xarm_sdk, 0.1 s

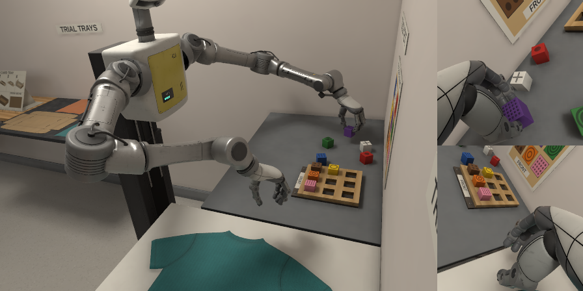R 584 -266 913, -2 0 -100, 76 64 -2, 38, tips 14 24 134, 25 78 136, 7 78 136, -11 79 131. L 763 398 855, 2 -1 -100, -91 41 -3, 31, tips 15 -28 133, 25 -75 135, 7 -75 135, -11 -70 131. Base. Camera 831 -1017 1528, -41 78 -47, 91 41 -11
right.set_servo_cartesian([583.8, -265.9, 912.6, -179.1, -1.0, 130.1])
right.set_gripper_position(314)
right.move_thumb(14.1, 23.5, 134.1)
right.move_index(25.4, 77.8, 135.8)
right.move_middle(6.9, 78.3, 135.9)
right.move_ring(-11.3, 78.7, 131.2)
left.set_servo_cartesian([763.0, 397.9, 854.6, -178.5, 0.2, -114.1])
left.set_gripper_position(253)
left.move_thumb(14.9, -28.0, 133.4)
left.move_index(25.2, -74.7, 134.9)
left.move_middle(7.1, -75.4, 134.9)
left.move_ring(-11.3, -70.1, 131.1)
base.move(0.0, 0.0, 0.0)

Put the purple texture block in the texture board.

right.move_thumb(14.2, 23.8, 134.1)
right.move_index(24.6, 77.7, 135.5)
right.move_middle(7.1, 78.9, 135.9)
right.move_ring(-11.2, 79.1, 131.2)
left.set_servo_cartesian([761.2, 381.0, 879.5, -178.4, -0.3, -112.6])
left.set_gripper_position(134)
left.move_thumb(16.6, -47.4, 127.6)
left.move_index(23.9, -62.8, 131.9)
left.move_middle(6.7, -68.3, 132.8)
left.move_ring(-11.4, -70.8, 131.2)
base.move(0.1, 0.0, 0.0)
